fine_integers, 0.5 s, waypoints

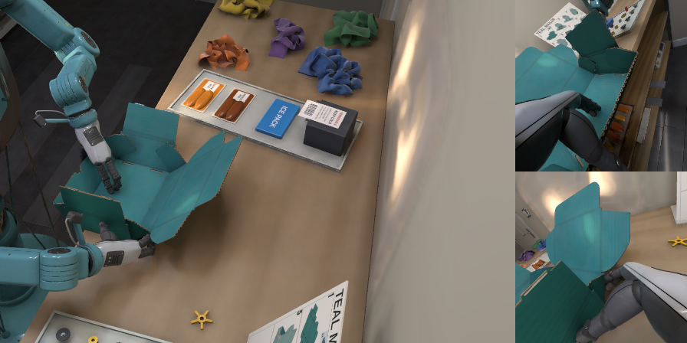R 521 -128 905, -32 82 -48, 94 19 -29, 88, tips 15 -3 125, 21 100 125, 4 99 125. L 380 35 882, -7 5 -100, -85 52 8, 96, tips 16 13 123, 21 -106 124, 3 -104 126. Base. Camera 905 -796 1883, -11 69 -72, 97 23 7
52072,-12814,90544,-14714,-15134,-5228,8820,1519,-345,12546,2081,10041,12520,390,9908,12501,37979,3542,88236,15094,-27092,-1134,9600,1575,1295,12268,2125,-10613,12407,341,-10420,12571,0,0,0

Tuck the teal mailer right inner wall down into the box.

49025,-12239,91767,-14192,-16592,-6632,7715,1537,268,12658,2041,9295,12707,390,9549,12509,39012,5348,87324,9996,-29367,-1431,9600,1512,1244,12281,2120,-10525,12429,531,-10373,12712,-4,-5,0
